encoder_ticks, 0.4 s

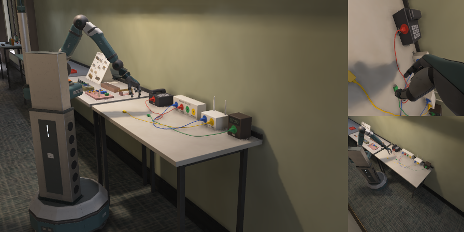R joints 75 20 126 -4 -50, 176 -480 125, -40 -29 -87, 79 -58 -17, 23, tips 15 20 125, 15 74 125, 6 43 74. Torso joints 659. Base. Camera -1958 -1442 683, 91 29 -29, 31 -95 0
2896,2279,3485,2004,1481,23,15,20,125,15,74,125,6,43,74,659,0,0,2048

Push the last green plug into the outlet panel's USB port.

2952,2432,3344,1995,1505,23,15,20,125,14,73,125,6,43,74,659,0,0,2048
